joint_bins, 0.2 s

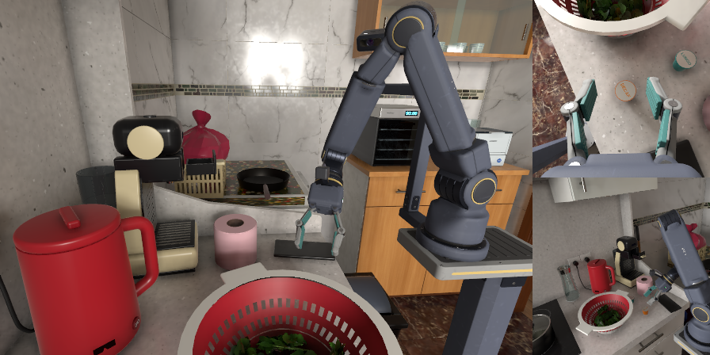R joints -6 27 -45 139 74 72 19, 408 6 103, 32 68 -66, 90 -44 -1, 62. Camera 562 497 412, -9 -95 -31, -100 9 2

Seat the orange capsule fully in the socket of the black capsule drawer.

134 140 134 128 138 128 115 165
